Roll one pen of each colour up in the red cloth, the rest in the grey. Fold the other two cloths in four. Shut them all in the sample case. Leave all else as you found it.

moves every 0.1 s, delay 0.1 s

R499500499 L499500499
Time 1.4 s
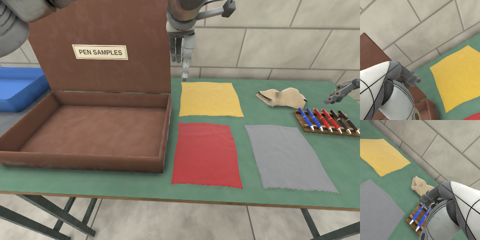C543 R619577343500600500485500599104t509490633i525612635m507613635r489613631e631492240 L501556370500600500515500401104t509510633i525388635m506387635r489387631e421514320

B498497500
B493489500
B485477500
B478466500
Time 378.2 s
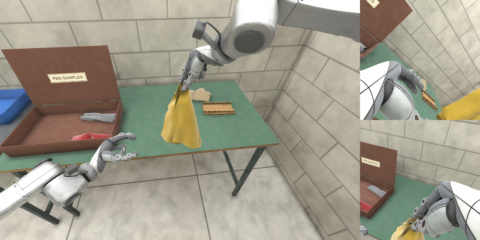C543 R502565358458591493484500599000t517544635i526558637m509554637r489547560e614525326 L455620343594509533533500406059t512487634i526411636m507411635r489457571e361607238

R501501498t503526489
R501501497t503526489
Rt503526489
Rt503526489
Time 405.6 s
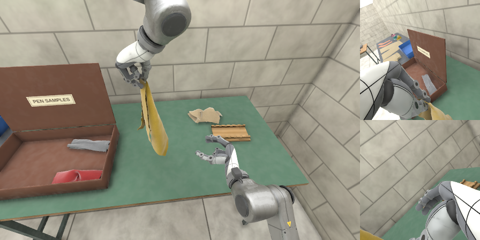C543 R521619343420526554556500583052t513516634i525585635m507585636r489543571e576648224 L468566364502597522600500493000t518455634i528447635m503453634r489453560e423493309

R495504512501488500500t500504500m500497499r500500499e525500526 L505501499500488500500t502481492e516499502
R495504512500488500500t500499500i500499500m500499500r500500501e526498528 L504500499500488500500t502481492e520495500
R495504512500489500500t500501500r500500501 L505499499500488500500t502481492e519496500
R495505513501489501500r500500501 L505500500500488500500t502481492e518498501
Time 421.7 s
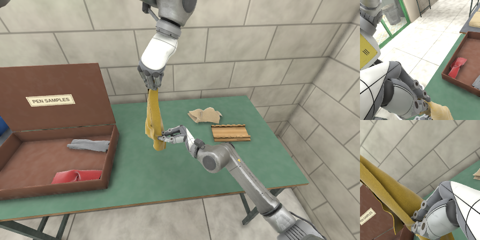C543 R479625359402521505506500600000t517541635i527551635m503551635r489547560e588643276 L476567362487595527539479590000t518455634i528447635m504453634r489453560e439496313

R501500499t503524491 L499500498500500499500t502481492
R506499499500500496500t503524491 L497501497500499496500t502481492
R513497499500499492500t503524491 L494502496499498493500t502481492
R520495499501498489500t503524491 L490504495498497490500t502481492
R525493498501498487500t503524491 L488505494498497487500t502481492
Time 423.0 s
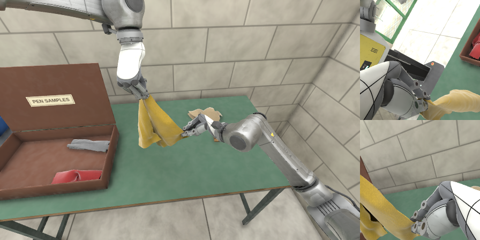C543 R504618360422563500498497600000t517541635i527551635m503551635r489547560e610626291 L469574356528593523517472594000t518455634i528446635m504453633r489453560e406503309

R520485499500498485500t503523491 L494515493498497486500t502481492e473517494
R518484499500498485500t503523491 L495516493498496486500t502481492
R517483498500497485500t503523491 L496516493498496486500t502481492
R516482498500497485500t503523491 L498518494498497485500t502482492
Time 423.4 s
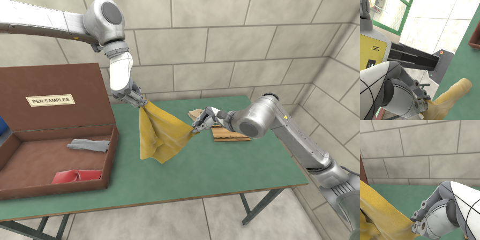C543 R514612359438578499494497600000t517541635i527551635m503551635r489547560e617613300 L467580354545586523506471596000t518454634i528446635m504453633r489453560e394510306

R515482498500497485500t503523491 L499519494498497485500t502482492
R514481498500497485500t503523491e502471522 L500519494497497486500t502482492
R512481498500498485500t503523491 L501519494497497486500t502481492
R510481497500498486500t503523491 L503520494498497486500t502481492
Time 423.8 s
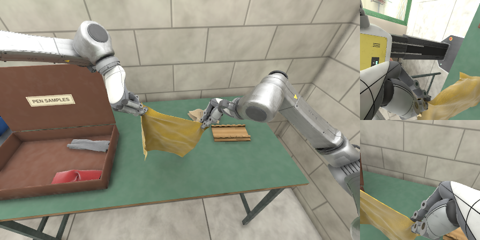C543 R521605359456590497489498599000t517541635i527551635m503551635r489547560e620600309 L467587352561576523496474597000t518455634i528447635m504454633r489453560e384521304

R509483497500498487500t503523491 L503519494499497487500t502481492
R507485497500498489500t503523491 L503516494499497489500t502481492
R505489498500498491500t503523491 L503512496499498492500t502481492
R504493499500499494500t503523491 L502508497499499494500t502481492
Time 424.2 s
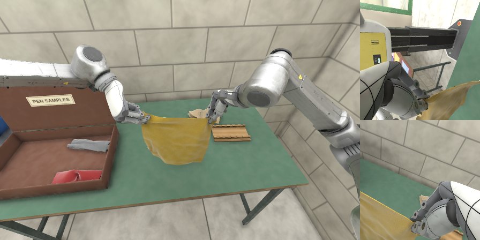C543 R526598358474596497486499599000t517541635i527551635m503551635r489547560e619588317 L469594350573564524487478597000t518455634i528446635m504454633r489453560e378532302

R503496499500499497500t503523491 L501505498t502481492
Rt503523491 Lt502481492
Rt503523491 Lt502481492
Rt503523491 Lt502481492
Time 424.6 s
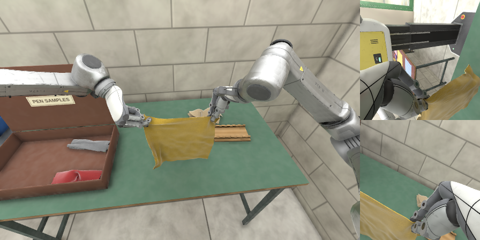C543 R527596358479598497485500599000t517541635i527551635m503551635r489547560e618585320 L470596350576560525485479597000t518455634i528446635m504454633r489453560e376536301

Rt503523491 L500500499t502481492
Rt503523491 Lt502481492
Rt503523491 Lt502481492
Rt503523491 Lt502481492
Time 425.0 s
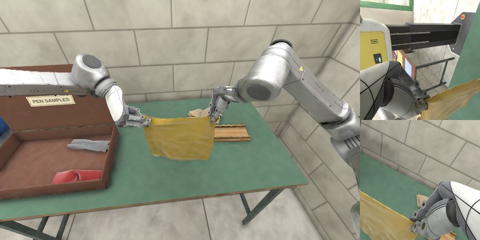C543 R527596358479598497485500599000t517541635i527551635m503551635r489547560e618585320 L470596350576560525485479597000t518455634i528446635m504454633r489453560e376536301

Rt503523491 Lt502481492
Rt503523491 Lt502481492
Rt503523491 Lt502481492
Rt503523491 Lt502481492
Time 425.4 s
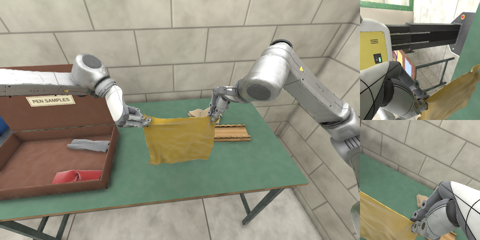C543 R527596358479598497485500599000t517541635i527551635m503551635r489547560e618585320 L470596350576560525485479597000t518455634i528446635m504454633r489453560e376536301

Rt503523491 Lt502481492
Rt503523491 Lt502481492
Rt503523491 Lt502481492
Rt503523491 Lt502481492
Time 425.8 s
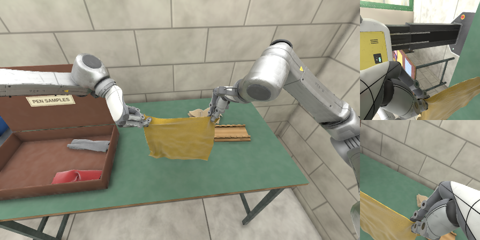C543 R527596358479598497485500599000t517541635i527551635m503551635r489547560e618585320 L470596350576560525485479597000t518455634i528446635m504454633r489453560e376536301

Rt503523491 Lt502481492
Rt503523491 Lt502481492
Rt503523491 Lt502481492
Rt503523491 Lt502481492
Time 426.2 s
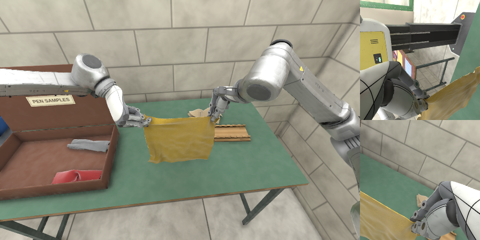C543 R527596358479598497485500599000t517541635i527551635m503551635r489547560e618585320 L470596350576560525485479597000t518455634i528446635m504454633r489453560e376536301

Rt503523491 Lt502481492
Rt503523491 Lt502481492
Rt503523491 Lt502481492
Rt503523491 Lt502481492
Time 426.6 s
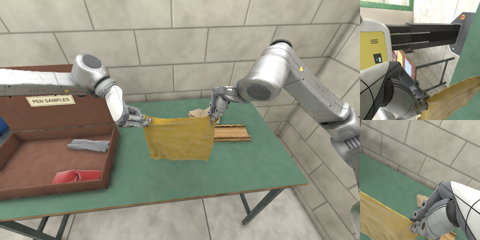C543 R527596358479598497485500599000t517541635i527551635m503551635r489547560e618585320 L470596350576560525485479597000t518455634i528446635m504454633r489453560e376536301

Rt503523491 Lt502481492
Rt503523491 Lt502481492
Rt503523491 Lt502481492
Rt503523491 Lt502481492
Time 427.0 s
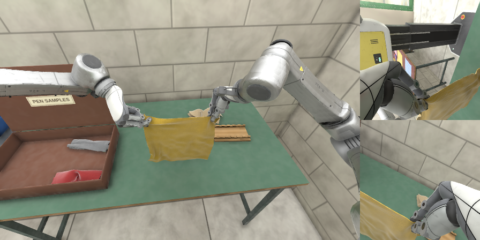C543 R527596358479598497485500599000t517541635i527551635m503551635r489547560e618585320 L470596350576560525485479597000t518455634i528446635m504454633r489453560e376536301

Rt503523491 Lt502481492
Rt503523491 Lt502481492
Rt503523491 Lt502481492
Rt503523491 Lt502481492
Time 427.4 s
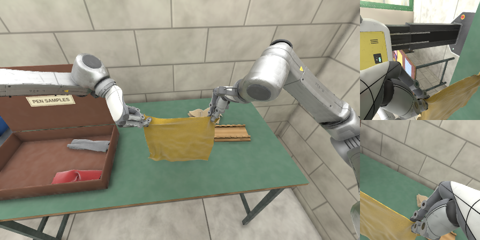C543 R527596358479598497485500599000t517541635i527551635m503551635r489547560e618585320 L470596350576560525485479597000t518455634i528446635m504454633r489453560e376536301

Rt503523491 Lt502481492
Rt503523491 Lt502481492
Rt503523491 Lt502481492
Rt503523491 Lt502481492
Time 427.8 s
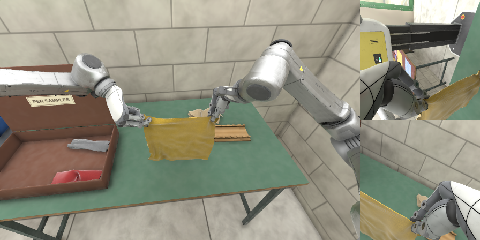C543 R527596358479598497485500599000t517541635i527551635m503551635r489547560e618585320 L470596350576560525485479597000t518455634i528446635m504454633r489453560e376536301

Rt503523491 Lt502481492
Rt503523491 Lt502481492
Rt503523491 Lt502481492
Rt503523491 Lt502481492
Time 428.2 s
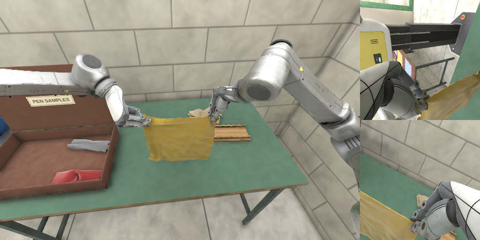C543 R527596358479598497485500599000t517541635i527551635m503551635r489547560e618585320 L470596350576560525485479597000t518455634i528446635m504454633r489453560e376536301

Rt503523491 Lt502481492
Rt503523491 Lt502481492
Rt503523491 Lt502481492
R500502495t503523491 L501502494t502481492
R501505489t503523491 L501505489t502481492
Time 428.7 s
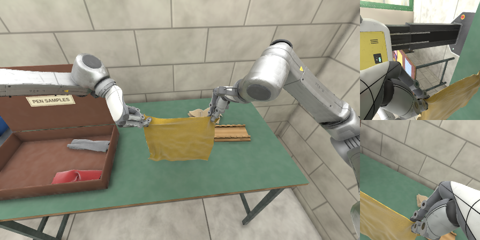C543 R527596358479598497485500599000t517541635i527551635m503551635r489547560e618585320 L470596350576560525485479597000t518455634i528446635m504454633r489453560e376536301

R502508483t503523491 L502507484t502481492
R502509480t503523491 L502509480t502481492e494500494
R502510479t503523491 L502511478t502481492e494500494
R502511479t503523491 L502511479t502481492
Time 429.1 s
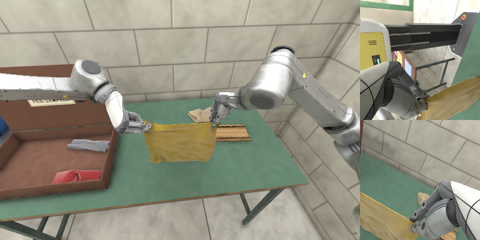C543 R528598353479598497485500599000t517541635i527551635m503551635r489547560e621586317 L471599344576560525485479597000t518455634i528446635m504454633r489453560e374536299

R502514482t503523491e504510490 L502514482t502481492
R502518487t503523491 L501519487t502481492
R501521495t503523491 L500521495t502481492
R500522503t503523491 L500521502t502481492
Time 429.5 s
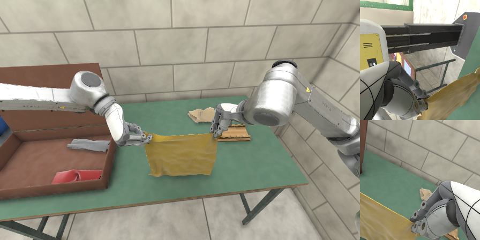C543 R529604346479598497485500599000t517541635i527551635m503551635r489547560e623590313 L472605337576560525485479597000t518455634i528446635m504454633r489453560e372538298

R499520509t503523491 L499520509501500500500t502481492
R498517514t503523491 L498517514502500500500t502481492
R497515516500500500500t503523491 L498515516503500500500t502481492
R498514517t503523491 L498514517503500501500t502481492
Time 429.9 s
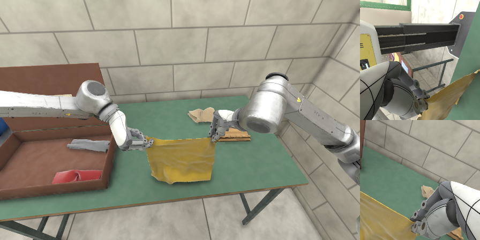C543 R528612349479598497485500599000t517541635i527551635m503551635r489547560e623594310 L471613340576560525485478596000t518455634i528446635m504454633r489453560e374543300

R498514518t503523491e494509500 L497514517t502481492
R498514518t503523491e494510500 L498514517502499501500t502481492
R498514517t503523491 L498514518503499500500t502481492
R498514517t503523491 L498514517503500500500t502481492
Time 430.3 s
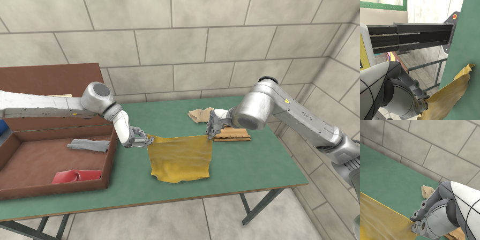C543 R527618357479598496485501599000t517541635i527551635m503551635r489547560e621597310 L470619348575560527485475596000t518455634i528446635m504454633r489453560e377547303

R498514517t503523491 L497514516504500500500t502481492
R498514517t503523491 L497515516504500501500t502481492e508507507
R497514516t503523491 L498515516505500501500t502482492e508507508
R498515517t503523491 L498515517505499501500t502482492e508507506
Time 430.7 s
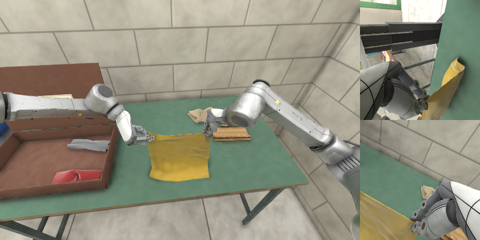C543 R526624365479598496485501599000t517541635i527551635m503551635r489547560e619599311 L469625356575559530486471595000t518455634i528446635m504454633r489453560e380551306

R498515517t503523491 L498515516505499501500t502482492
R498515516t503523491 L497515516505500501500t502481493
R498515516t503523491 L498516515505500501500t502481493
R498515517t503523491 L498516516505499501500t502481493
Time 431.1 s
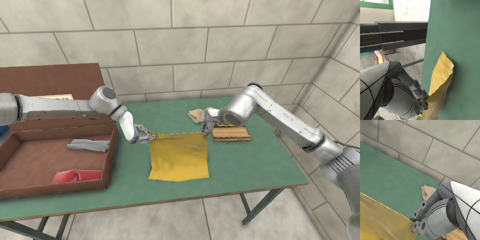C543 R525631372479598496485501599000t517541635i527551635m503551635r489547560e616602312 L468631364575558534486464592000t518455634i528447635m504454633r489453560e383555309

R498515516t503523491e491508502 L498515516505499500500t502482492
R498515515t503523491e490509502 L498515516505500500500t502482492
R498516515t503523491 L497516515505500501500t502482492
R498516516t503523491 L498516515505500501500t502482492
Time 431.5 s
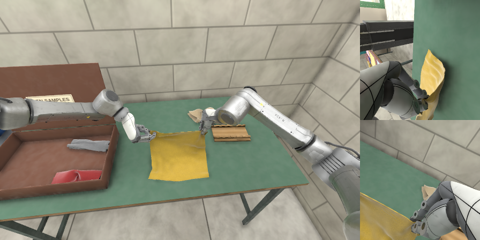C543 R524637380479598496485501599000t517541635i527551635m503551635r489547560e612605313 L467637371574556538486458590000t518454634i528446635m504453633r489453560e386560310

R498514514t503523491 L498515514505499501500t502482492
R499512512t503523491 L499513511504499501500t502482492
R499509509t503523491 L498509508503500501500t502482493
R499507506t503523491 L499507506503500500500t502482493
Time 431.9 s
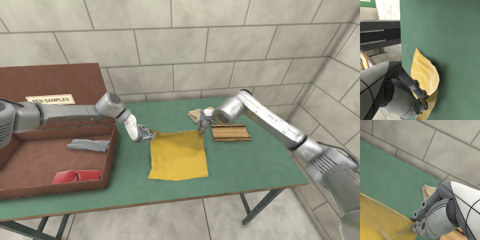C543 R523643386479598496485501599000t517541635i527551635m503551635r489547560e609606314 L466644377573554541486452587000t518454634i528447635m504454633r489453560e389565312

R500504503t503523491 Lt502482493
R500502500t503523491 Lt502482492
Rt503523491 Lt502482492
Rt503523491 Lt502482492
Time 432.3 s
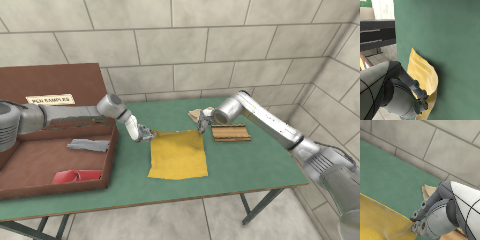C543 R522645388479598497485500599000t517541635i527551635m503551635r489547560e608607314 L466645379573553543487450586000t518454634i528446635m504453633r489453560e390567312

Rt503523491 Lt502482492
Rt503523491 Lt502482493
R500500495t503523491 L500501495t502482493
R501500489t503523491 L500500490t502482493
R501500484t503523491 L500500485501500500500t502482492
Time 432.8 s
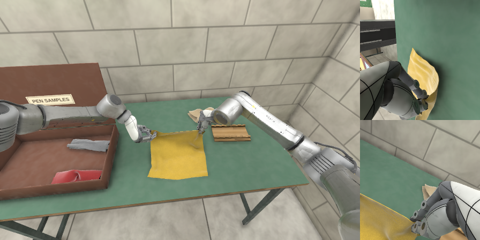C543 R522645387479598497485500599000t517541635i527551635m503551635r489547560e608607314 L466645378573553543487450586000t518454634i528447635m504453633r489453560e389566312

R501500481t503523491 L500499482t502482492
R501500479t503523491e506505490 L500500480502500500500t502482492
R501500478t503523491 L501500480t502482492
R501501478t503523491 L500501480t502482493
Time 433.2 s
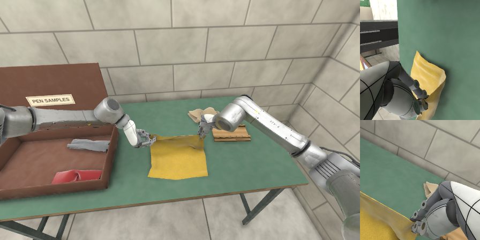C543 R523645379479598497485500599000t517541635i527551635m503551635r489547560e612608311 L466645371573552544486448584000t518454634i528447635m504453633r489453560e385565309

R501502479t503523491 L500502480501501501500t502482493
R501504480501500500500t503523491 L500504480t502482493
R501506479502500500500t503523491 L501505481502500500500t502482492
R501508479502500500500t503523491 L500507482t502482492
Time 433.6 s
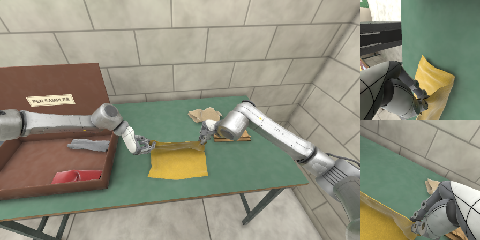C543 R524646371479598498485499599000t517541635i527551635m503551635r489547560e615609306 L466646363573553544487447584000t518454634i528447635m504453633r489453560e380563306

R501509480503500500500t503523491 L500508482501500500500t502482492e495500496
R500510481503500500500t503523491 L500510483501500500500t502482492
R501511481503500500500t503523491e504511482 L500510483t502482493
R501511481503500501500t503523491 L500511483501501500500t502482493
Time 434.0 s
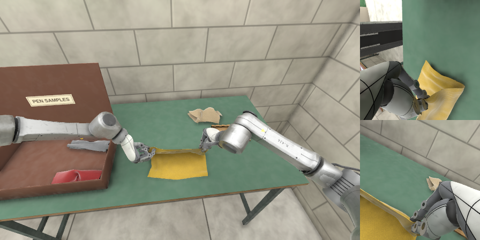C543 R524649363479598502485494599000t517541635i527551635m503551635r489547560e618612301 L467650356572552546487445583000t518454634i528447635m504453633r489453560e377563303

R500512481503500501500t503523491 L500512483t502482493
R500513483503499500500t503523491 L500513484501500500500t502482492
R500515484504499500500t503523491 L500514486501500500500t502482492
R500515484504500500500t503523491 L500514486501500500500t502482492
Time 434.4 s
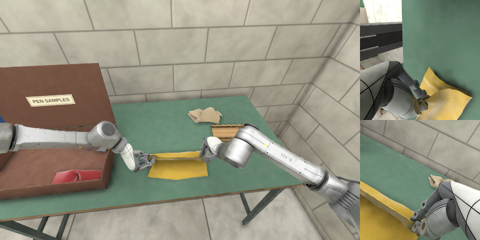C543 R525655356478597507485490598000t517542635i527551635m503551635r489547560e620616293 L467655350573551546487444582000t518454634i528447635m504453633r489453560e375566301

R500515484503500501500t503523491 L500514487t502482492
R500515486503500501500t503523491 L499514488501500501500t502482492
R496514487504499501500t503523491e481539455 L500514489t502482493
R493510489504499501500t503523491e445571420 L500513490501500500500t502482493
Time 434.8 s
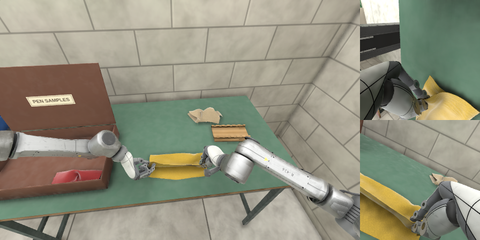C543 R525661350477597512485485598000t517542635i527551635m503551635r489547560e622620285 L467661345572551547488443581000t518454634i528447635m504453633r489453560e375570299

R495508491504500501500t503523491e414577403 L500511490t502482493
R505512491503502499500t503523491e396559405 L499509492t502482492
R509515491502502499500t503523491e428530436 L499508495t502482492
R506512493502501499500t503523491e472509469 L500507497t502482492
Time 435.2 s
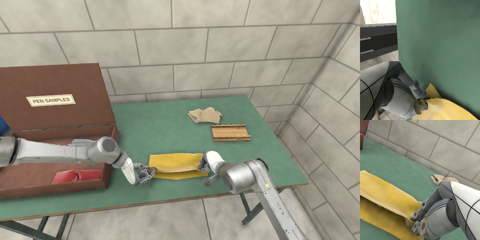C543 R524665347476596515485481597000t517541635i527551635m503551635r489547560e592647250 L467665342572550547487442581000t518454634i528447635m504453633r489453560e374573298

Rt503523491 L501504498t502482492
R501502499t503523491 Lt502482492
Rt503523491 Lt502482493
Rt503523491 L500501499t502482493
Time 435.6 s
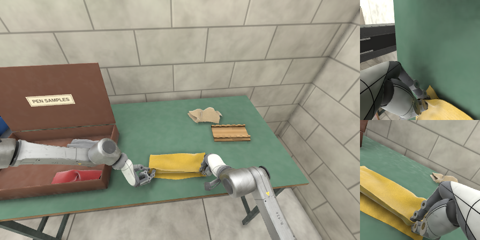C543 R525666346476596517485479597000t517541635i527551635m503551635r489547560e585649242 L467666341572550547487443581000t518454634i528447635m504453633r489453560e374574298

Rt502522492i496492497m503491495 Lt502482493i494510496
R501501497498500500500t501511495i498501500m503500497r500499503e504499504 L501501496t500492497i497502499m502497500r500501503
R501501495496500500500t498492499i501516502m502518500r500497507e509498508 L501500494t498510500i499489500m503481502r500501505
R501501495495500499500t497480499i499528500m500522499r500498506e511497510 L501500493t496521501i499481500m501476503r500504508
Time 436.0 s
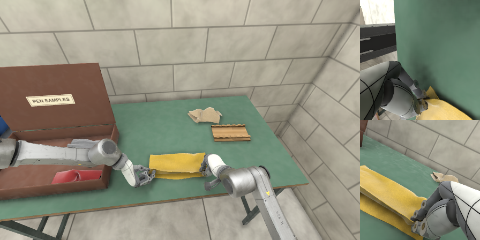C543 R525667345477596515485481597000t517541635i526554635m507554635r489546562e586649242 L467666340572550547487443581000t518454634i527444636m505451633r489454562e374574298

R501501495495500499500t496477500i501526499m500526501r500499506e510497511 L501500494t496523501i499483499m502479501r500503508
R501501495495500500500t498485500i498514499r500499505e510497511 L500500493499500500500i499486499m501485500r500501506
R500501495495500500500i499505500m499507500e511497510 L500500493t499504499m501492500
R500500494496500499500i499501500e511496511 L501500494498500500500i500498500m500496501
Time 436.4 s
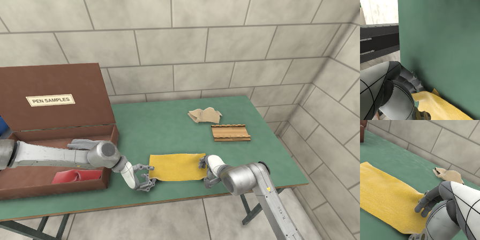C543 R526667343477597508485488598044t514521634i526580636m507581636r489544570e590647246 L468666338572551547487443581034t514476634i526425635m507425635r489457571e374573297

R501500494496500499500e511496510 L501500494497500500500t500499500
R501500494495500500500e510496510 L501500494
R501500494495500500500e510495511 L501500494498500499500
R501501493495500499500e510495511 L501500494497500499500
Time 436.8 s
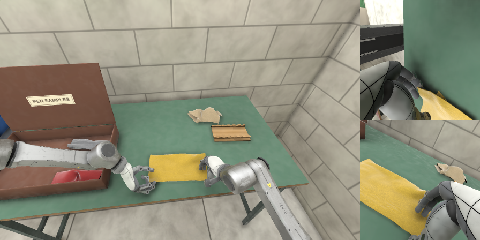C543 R526667340478598502485495599045t514520634i525581636m507581635r489543571e595646251 L468666335572552545487446583035t514475634i526424636m507423636r489456571e373573297

R501501493495500499500e510495511 L501500494
R501500493495500500500e510495511 L501500494498500500500
R502499494496500500500e512494511 L501499494497500500500
R506493497497500503500e519490512 L501493495496499502500
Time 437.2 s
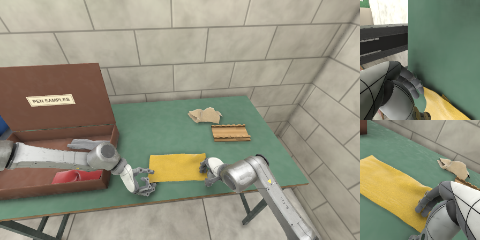C543 R526667338479598495485502599045t514520634i525581636m507581635r489543571e599644255 L468666333573553543487449585035t514475634i526424636m507423636r489456571e373573297

R509487500497500506500e526485513 L501488497494498504500
R511484501497500508500e527484511 L502483498492497507500
R511484501498500508500e521487506 L502480498491496508500
R510484501498500508500e514491501 L502481498492496508500
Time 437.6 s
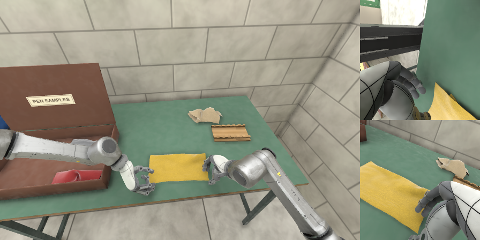C543 R530661338472595491485505599045t514520634i525581636m507581635r489543571e608638260 L469660332567562540487457589035t514475634i526424636m507423636r489456571e375566300

R509485501498500507500 L501484497493497506500
R510485501498501507500 L501488498494498505500
R509486501498501507500 L501492499496499503500
R506492500 L501496499498499502500
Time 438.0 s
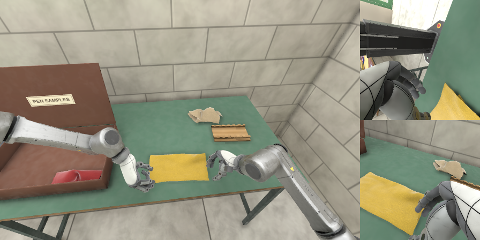C543 R533654338462592488485507599045t514520634i525581636m507581635r489543571e614635260 L469654331560571537486465592035t514475634i526424636m507423636r489456571e379556305

hold
L500500499500500500500
hold
hold
Re517486510 L500501499
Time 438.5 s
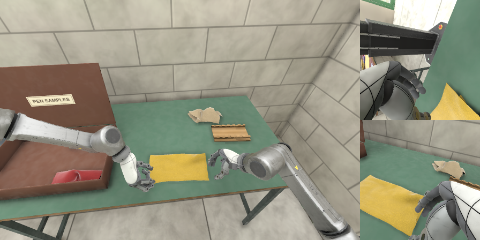C543 R534653339460591487485507599045t514520634i525581636m507581635r489543571e615634260 L469654331559572536486466593035t514475634i526424636m507423636r489456571e379554306

R499500499e533470520
Re537462525
Re533461526
Re530460527
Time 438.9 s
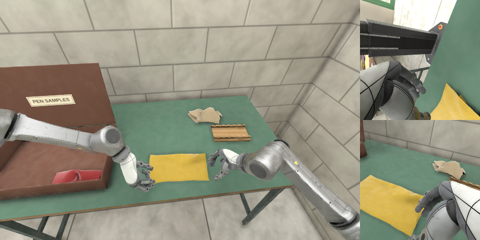C543 R534653338460591487485507599045t514520634i525581636m507581635r489543571e625624267 L469654331559572536486466593035t514475634i526424636m507423636r489456571e379554306

Re526459527
Re521459527
Re517459528
Re513461527
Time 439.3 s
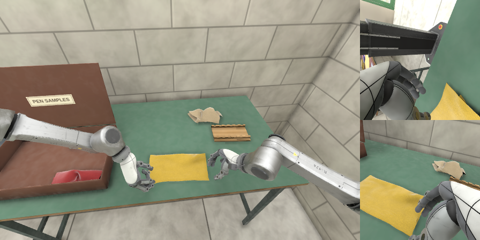C543 R534653338460591488485507599045t514520634i525581636m507581635r489543571e635607278 L469654331559572536486466593035t514475634i526424636m507423636r489456571e379554306

Re510463526
R501500499500500501500e507468521 L500500499501502501500t500502500i500498500m500498500
R502500500500500502500e505480510 L502499500502505502500
R503499500500500503500 L504497501505508504500
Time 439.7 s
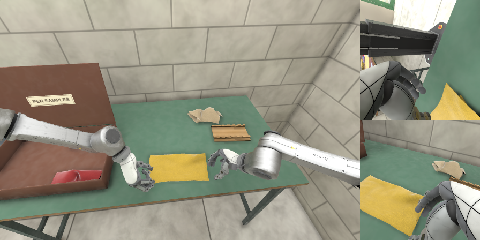C543 R534653339459591488485507599045t514520634i525581636m507581635r489543571e639592289 L469654331559572536487465593036t514475634i526423636m507423636r489456571e380554306

R505499501500500503500 L505496501507512506500
R505499502500500504500 L506495501508514508500
R505500502500500504500 L506495502508515509500
R505500501499500505500 L506495502508515509500
